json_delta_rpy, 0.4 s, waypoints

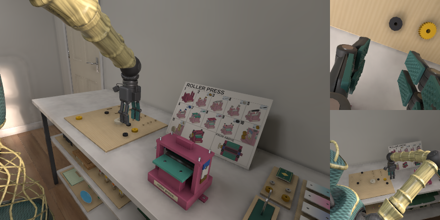R 718 -122 123, 0 -1 -100, 83 56 -1, 52. Base. Camera 634 -856 442, 30 89 -35, 95 -29 7

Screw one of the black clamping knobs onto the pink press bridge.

{"arm": {"position": {"x": -19.9, "y": 43.4, "z": -45.8}, "rotation": {"roll": 0.0, "pitch": 0.0, "yaw": 0.4}}}
